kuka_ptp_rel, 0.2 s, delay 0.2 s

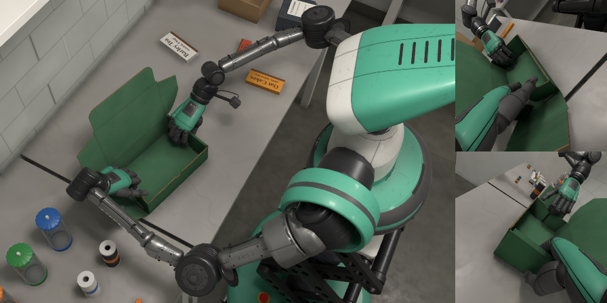R joints 70 37 -87 91 94 -41 -35, 478 -4 26, 1 10 -99, 21 97 10, 4, tips 16 41 122, 21 59 124, 4 60 124, -12 63 121, -28 61 109. L joints 50 37 -30 70 77 -95 -89, 536 273 62, 11 11 -99, 18 97 13, 0, tips 65 -96 80, 23 -81 105, 5 -84 111, -13 -78 106, -32 -69 91. Torso joints 284. Base. Camera 70 706 1321, 19 -48 -85, -89 -46 6

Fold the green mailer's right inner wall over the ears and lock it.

R: GRIP(0.0)
R: SET_thumb({thumb_x 1.1, thumb_y 3.1, thumb_z -1.9})
R: SET_index({index_x 0.1, index_y -2.2, index_z -1.0})
R: SET_middle({middle_x 0.5, middle_y -1.5, middle_z -0.8})
R: SET_ring({ring_x -0.2, ring_y -1.1, ring_z 0.0})
